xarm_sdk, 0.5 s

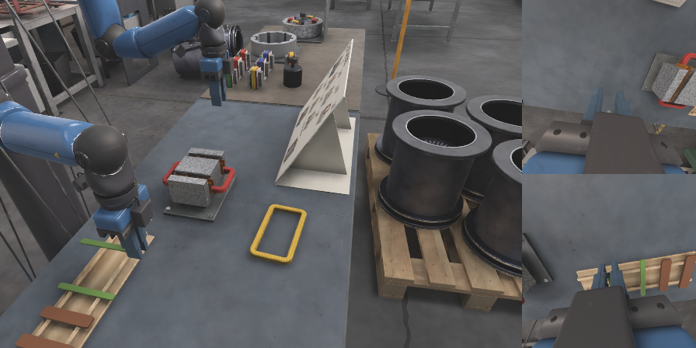R 342 -320 75, 0 -1 -100, -14 -99 0, 11. L 413 148 167, 0 0 -100, -13 -99 0, 25. Base. Camera 640 -744 583, -10 79 -60, 99 11 -3
right.set_servo_cartesian([341.7, -319.9, 74.6, 179.7, -0.3, -8.1])
right.set_gripper_position(96)
left.set_servo_cartesian([412.8, 147.9, 167.2, 179.9, 0.1, -7.7])
left.set_gripper_position(226)
base.move(0.0, 0.0, 0.0)

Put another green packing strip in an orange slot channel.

right.set_servo_cartesian([398.9, -225.2, 116.4, 180.1, -0.2, -8.1])
right.set_gripper_position(2)
left.set_servo_cartesian([413.1, 148.1, 167.1, 179.8, 0.1, -7.7])
base.move(0.1, 0.1, 0.0)
